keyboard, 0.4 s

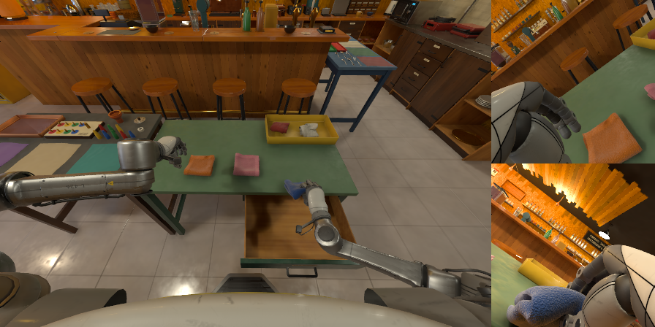R 261 641 383, 1 69 73, 1 -73 69, 10, tips 16 36 133, 25 63 135, 7 63 135, -11 59 132. L -254 482 428, 1 98 18, -1 18 -98, 42, tips 14 -22 134, 25 -79 135, 7 -80 135, -11 -80 131. Base. Head 0 50. Camera 1515, 0 77 64, 100 0 0

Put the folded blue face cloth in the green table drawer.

R> d13 r14 s32 x10 thumb 0 0 1
